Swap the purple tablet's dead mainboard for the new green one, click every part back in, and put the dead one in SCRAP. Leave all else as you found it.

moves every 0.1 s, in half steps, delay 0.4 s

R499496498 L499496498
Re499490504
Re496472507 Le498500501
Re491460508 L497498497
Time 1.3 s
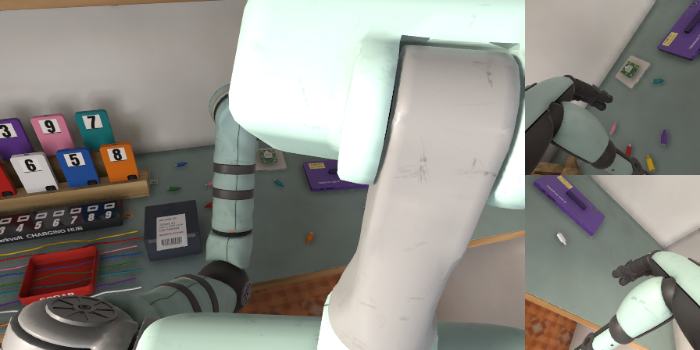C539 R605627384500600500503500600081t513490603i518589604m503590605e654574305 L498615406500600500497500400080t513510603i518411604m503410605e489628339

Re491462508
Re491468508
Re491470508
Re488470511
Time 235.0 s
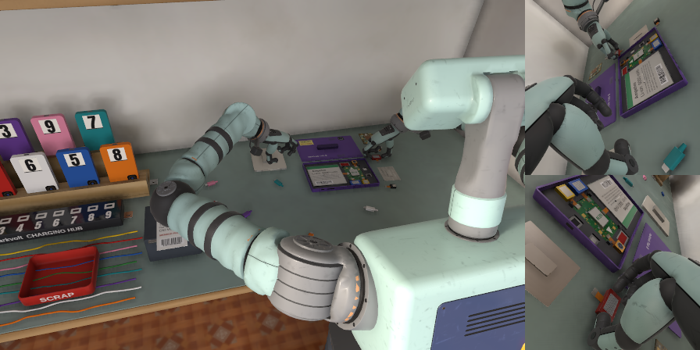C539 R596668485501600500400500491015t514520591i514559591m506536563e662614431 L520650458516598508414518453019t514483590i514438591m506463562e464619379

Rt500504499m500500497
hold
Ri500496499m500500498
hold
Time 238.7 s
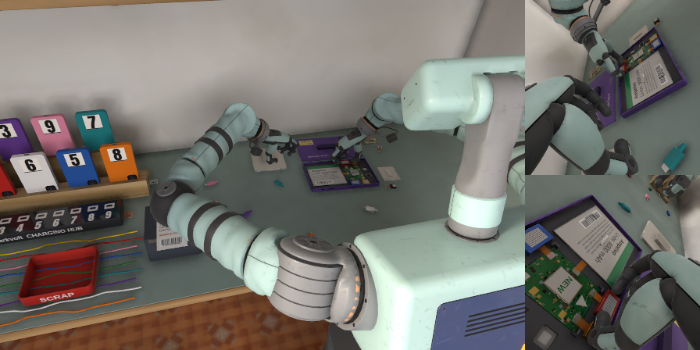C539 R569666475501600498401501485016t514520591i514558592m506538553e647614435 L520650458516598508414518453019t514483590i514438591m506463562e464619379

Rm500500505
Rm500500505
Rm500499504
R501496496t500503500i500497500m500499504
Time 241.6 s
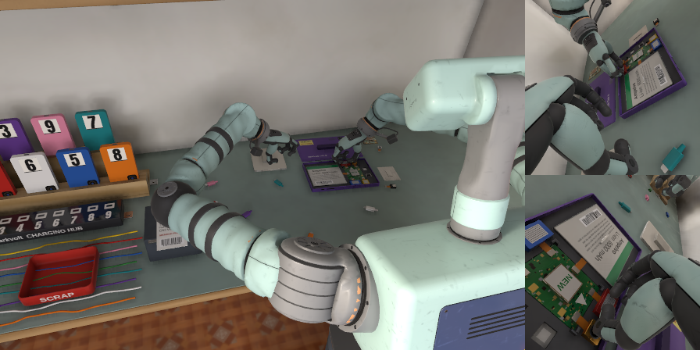C539 R569666475500600500401500484005t514527590i515553591m505537563e646614435 L520650458516598508414518453019t514483590i514438591m506463562e464619379

R509478490500512500500t500501499i501493497
R517484484500520500500t500505498i501492497
R524492482500528500500i501495498
R526496481500534500500
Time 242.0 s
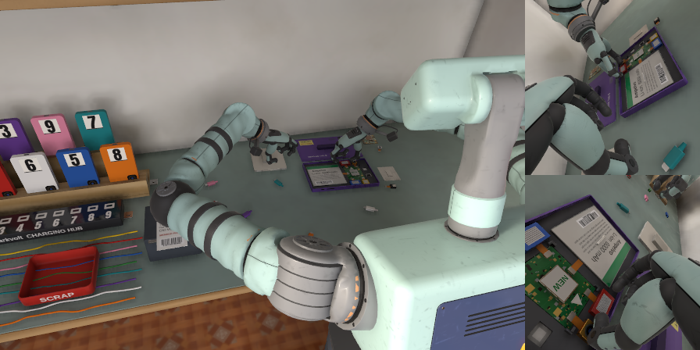C539 R569664476500600500401500485020t514518593i513564595m505537563e647612435 L520650458516598508414518453019t514483590i514438591m506463562e464619379

R527498479500536500500t500502499
R527498479500536500500
R527498479500536500500e533470487
R527496479500536500500e527466487
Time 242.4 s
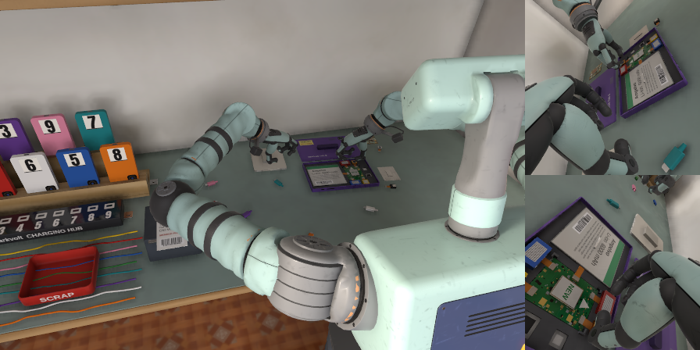C539 R573662472501600500400501506011t514522591i514556592m505537563e657608433 L520650458516598509414518453019t514483590i514438591m506463562e464619379

R527498479500536500500e525470486
R527498479500536500500
R527498479498536499500
R525498478498536499500
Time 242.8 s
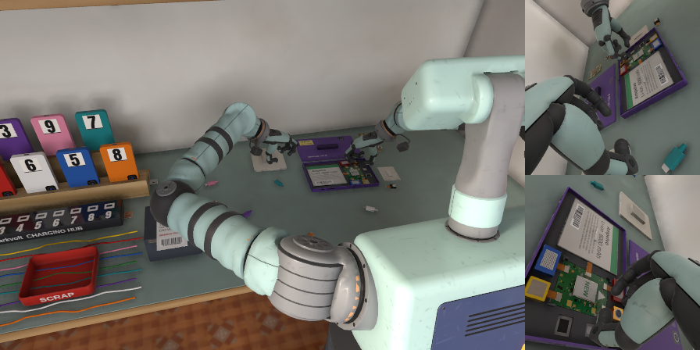C539 R579662468500600500406500533010t514523590i514556592m505537563e665601429 L520650458516598508414518453019t514483590i514438591m506463562e464619379

R525498478500536500500
R527498479500536500500
R525498478500536500500
R525498478500536500500
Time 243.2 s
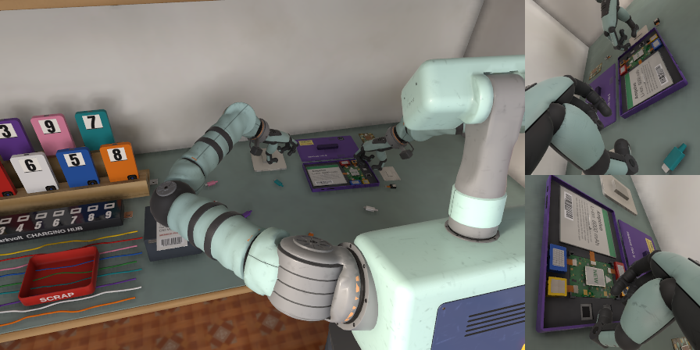C539 R585662464500600500418500557010t514523590i514556592m505537563e671596426 L520650458516598508414518453019t514483590i514438591m506463562e464619379

R526496481500536500500
R526496481500536500500
R525498478500536500500
R525498478500538500500
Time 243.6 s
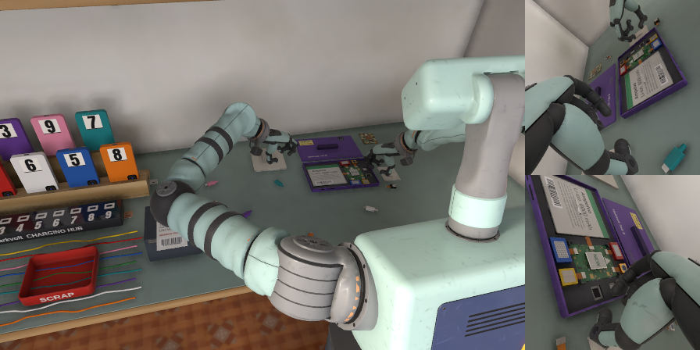C539 R591662460500600500436500577010t514523590i514556592m505537563e675595424 L520650458516598508414518453019t514483590i514438591m506463562e464619379

R527498479498538499500
R526496481498536499500e496490501
R524496480500532500500e496490501
R520500481500530500500e493496504
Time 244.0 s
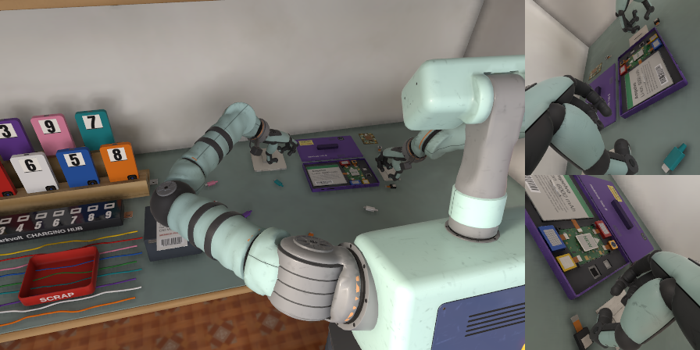C539 R597662455500600501463499593010t514523590i514556592m505537563e677594422 L520650458516598508414518453019t514483590i514438591m506463562e464619379

R515506485500522500500
R509512492501512498500
R505508495501506498500
hold
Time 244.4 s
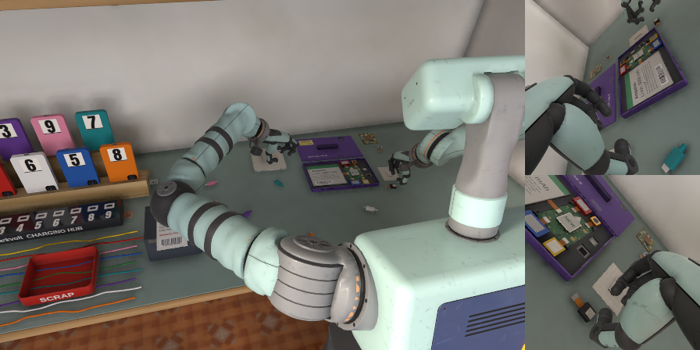C539 R602662452500600500484500599010t514523590i514556592m505537563e677592422 L520650458516598508414518453019t514483590i514438591m506463562e464619379

hold
hold
R490502497500504500500
R480506496500508500500t500502499i500497499m500500499
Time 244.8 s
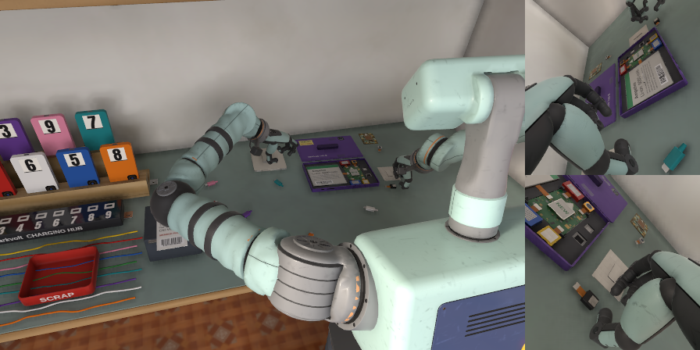C539 R603664451500600500490500600010t514523590i514556592m505537563e676593423 L520650458516598508414518453019t514483590i514438591m506463562e464619379

R480512496500508500500t500501500i500498500
R487514496498506499500i500498500
R495512496t501504499i501495499m500500498
R499506498t500499500i500499500m500500501
Rt500503499i500496499m500500499
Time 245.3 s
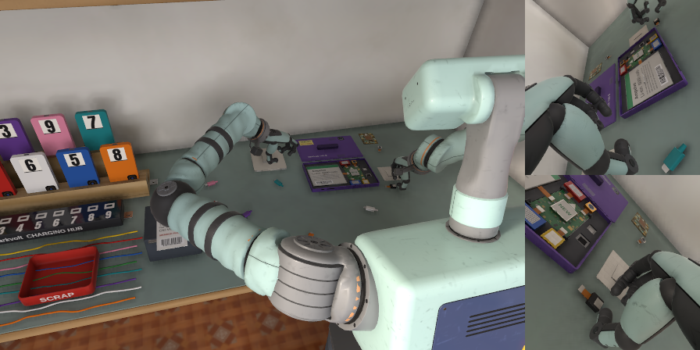C539 R601665451500600500494500600009t514524590i515554591m505537562e671594426 L520650458516598508414518453019t514483590i514438591m506463562e464619379

Rt500499501i500502501m500500501
Rt500500501
hold
Rt500502500i500497500
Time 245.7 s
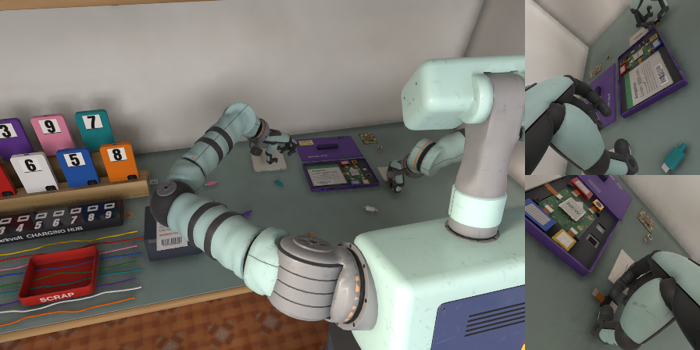C539 R599668450501600500496501600006t515526590i515551591m506536562e670596427 L520650458516598508414518453019t514483590i514438591m506463562e464619379

Rt500505500i500495500
Ri500495500
Rt500499500i500499500
Rt501503498i501496497m500500499
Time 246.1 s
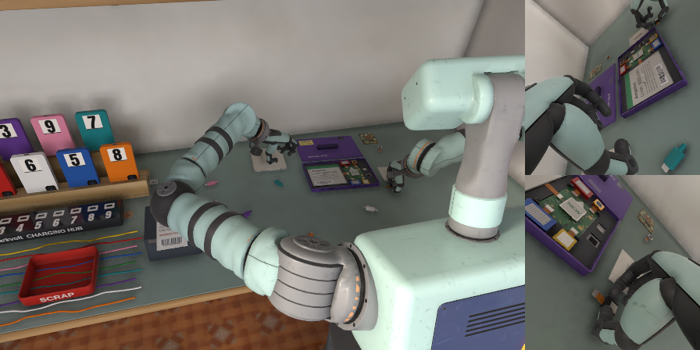C539 R599668450500600499496501600006t515526591i515553592m506537562e670596427 L520650458516598508414518453019t514483590i514438591m506463562e464619379

Rm500500498
Rt500505498i501496498m500500497
hold
Rm500500498
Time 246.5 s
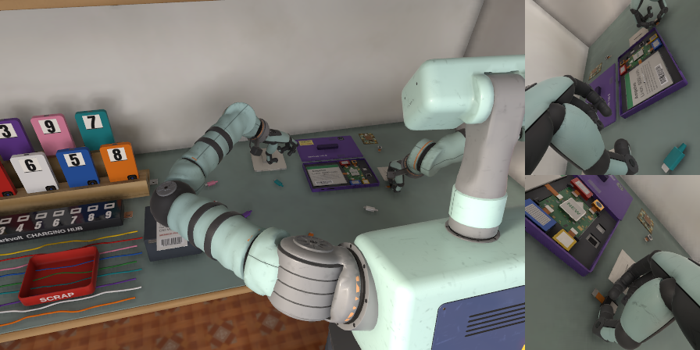C539 R599668450500600500496501600004t515527591i515550592m506537562e670596427 L520650458516598509414518453019t514483590i514438591m506463562e464619379

Rt500504498
hold
hold
R501496498t501506498i501495498m500500498
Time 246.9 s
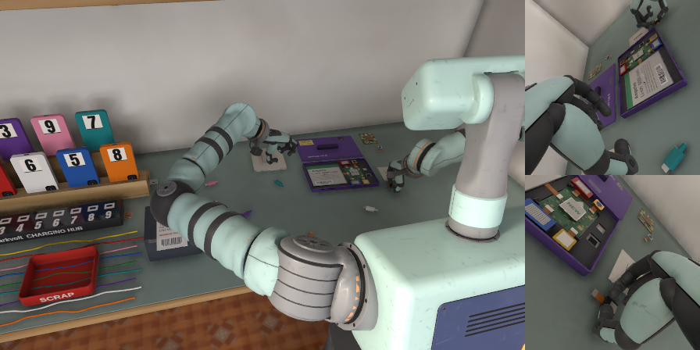C539 R599668450500600499496501600003t515527591i515550592m506537559e670596427 L520650458516598508414518453019t514483590i514438591m506463562e464619379

R501490498
R501478498t501507497i501493497m500500498
R498470501
R482472513501496502500t501508496i501492496m500501498
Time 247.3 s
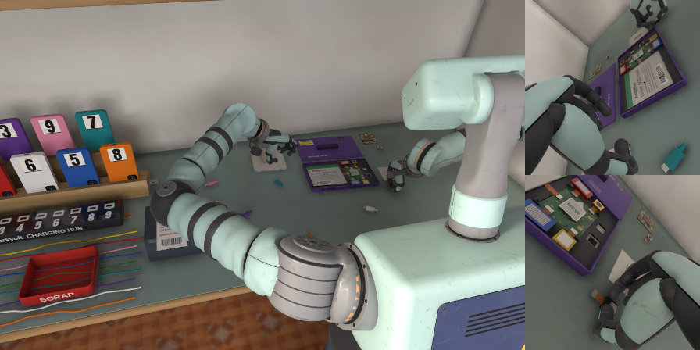C539 R599668450501600499496501600003t514527590i516550592m506537558e670595427 L520650458516598508414518453019t514483590i514438591m506463562e464619379

R463476529501492502500t501509495i501491495
R447486541500488500500
R439494545500486500500
R452502536500488500500t501510495i502490495m500500498
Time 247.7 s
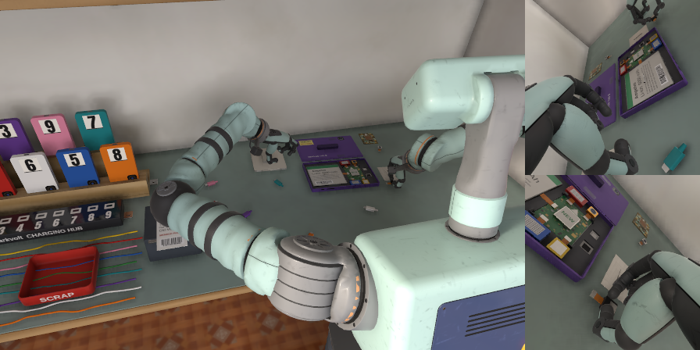C539 R598663452500600500495500600003t515528591i516550592m506537556e670593426 L520650458516598509414518453019t514483590i514438591m506463562e464619379

R471508523502492501500
R487504509501496502500
hold
hold
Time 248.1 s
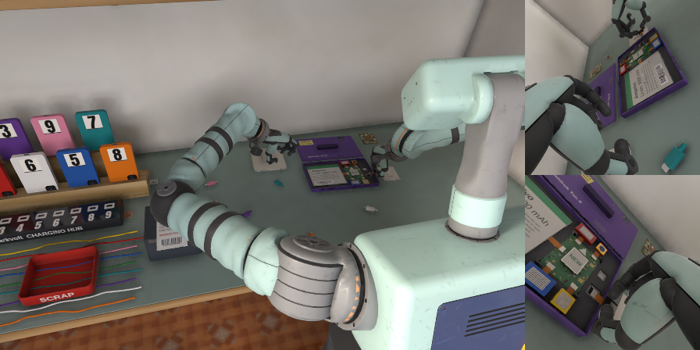C539 R586662461500600499486501599004t515528591i515550592m506538554e661595430 L520650458516598508414518453019t514483590i514438591m506463562e464619379

hold
R500504500500502500500
R500510500498504499500
R501510498e491502504
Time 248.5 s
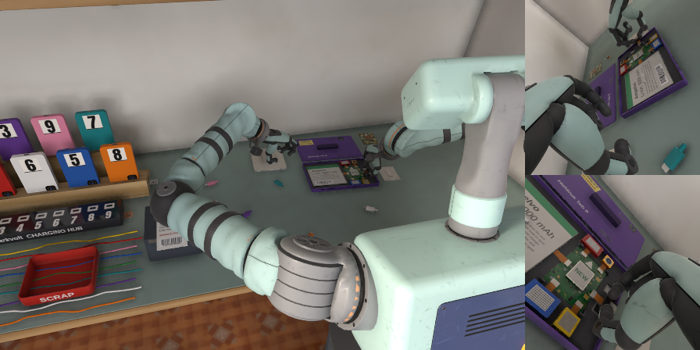C539 R584663462500600499484501599003t515528591i515550592m506538553e660596431 L520650458516598509414518453019t514483590i514438591m506463562e464619379

R501506498
R501506498
R501506498
R501502498
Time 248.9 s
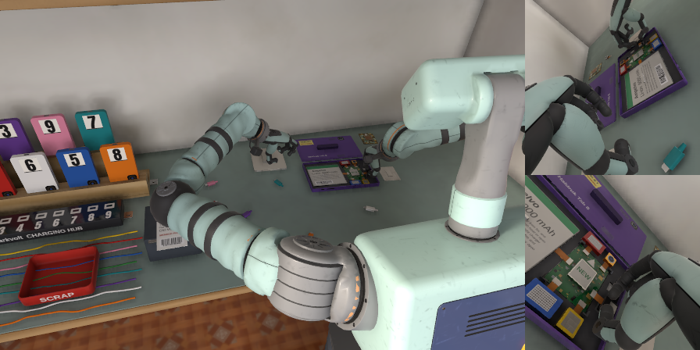C539 R584665462500600498486502599003t515528591i515550592m506538553e659596431 L520650458516598508414518453019t514483590i514438591m506463562e464619379

hold
hold
Rt501505498i501495498
R502498499t500500501i500499500
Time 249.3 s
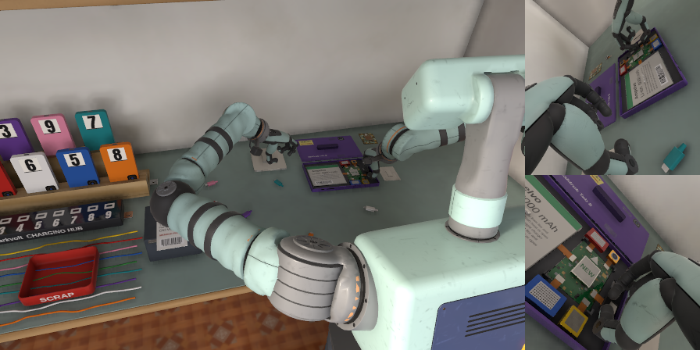C539 R584666462500600499486501599003t514528591i515550592m506538553e658597431 L520650458516598509414518453019t514483590i514438591m506463562e464619379

R502496499t500499500i500501500
R501496498t500498500i500502500
R501494498t500497500i500503500
R501492496t500496500i499505500m500500501
R502488494498500499500t499491501i498510500m500499505
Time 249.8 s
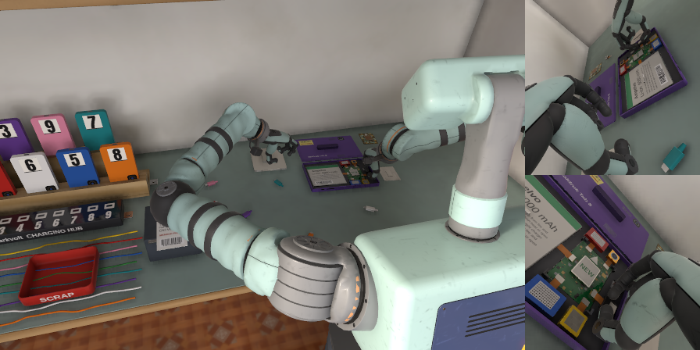C539 R584666462500600498486502599004t515527591i515550592m506538553e659597431 L520650458516598508414518453019t514483590i514438591m506463562e464619379

R503486490496500499500t499489500i498512499
R506490481492498498500t499492500m500500505
R507494475488498497500t499496499m500500505
R507494475488500499500i500501500
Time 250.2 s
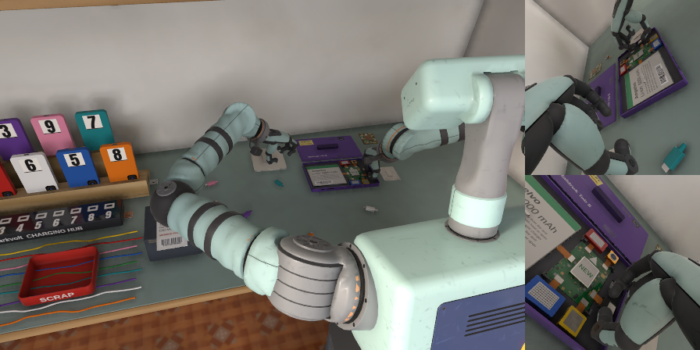C539 R584665462500600498486502599011t514522591i514555592m506537554e659596431 L520650458516598508414518453019t514483590i514438591m506463562e464619379

R506494481490500499500m500500503
R503496488
hold
hold
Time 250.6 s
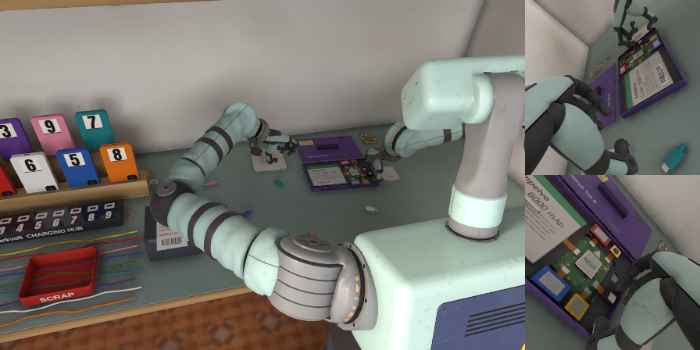C539 R586664458501600491485509598023t513515591i513564591m506537561e660594431 L520650458516598508414518453019t514483590i514438591m506463562e464619379

hold
R501504496
R501508496498498499500
R501510498
R501508498500500500500
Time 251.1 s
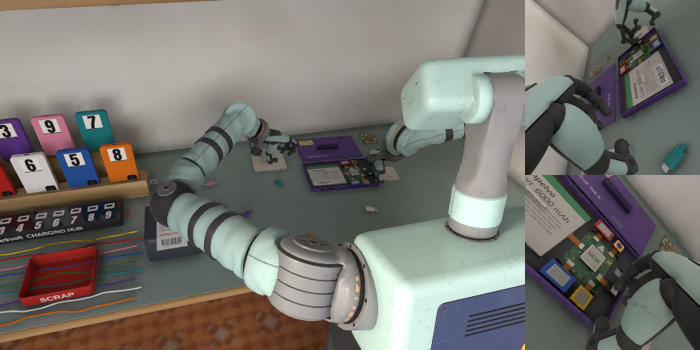C539 R586664456502599488485512598023t513515591i513564591m506537562e660594430 L520650458516598508414518453019t514483590i514438591m506463562e464619379

R501510496
R501514496
R501522498i499502503
R501526496
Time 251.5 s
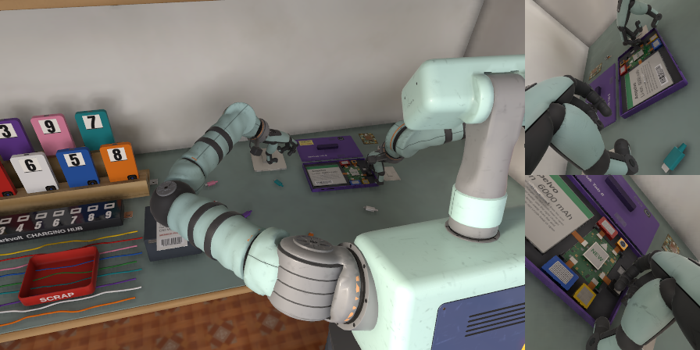C539 R586666456502599488484512598023t513515591i514563590m506537562e660595431 L520650458516598509414518453019t514483590i514438591m506463562e464619379

R502524494
Ri499504505
Ri499504506
Rt501500501
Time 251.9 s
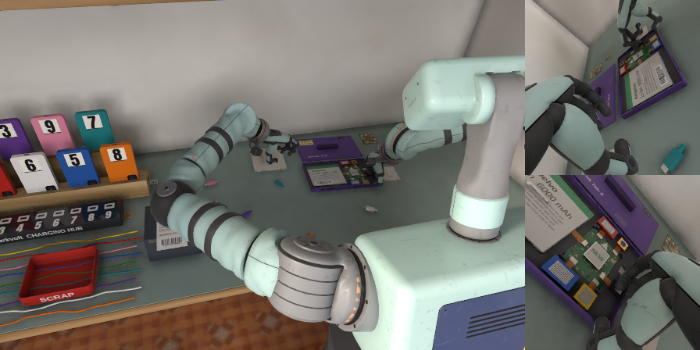C539 R586667457501599490485510598022t513515590i514562588m506537562e660596431 L520650458516598509414518453019t514483590i514438591m506463562e464619379

Rt501502500i499501505
R502514494t501508500i500495503
R502504494t502511500i501490503
R502498494t501510500
R502490492t500498500i500501502
R502480494t500501499i500500499m500500499
